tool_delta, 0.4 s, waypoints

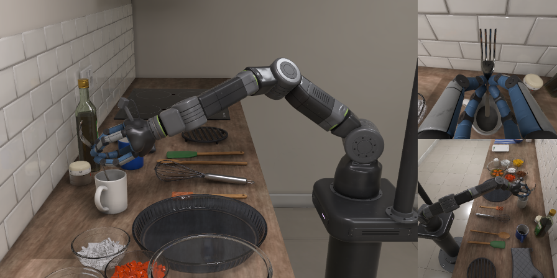R -276 407 1040, -91 39 -11, 19 65 74, 10, tips 0 -12 146, 12 1 146, 1 13 146, -13 0 146. Camera 563, 0 33 94, 100 -1 0

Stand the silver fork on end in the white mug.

R477522512496496500490t500504498i493496496m497495498r506504497
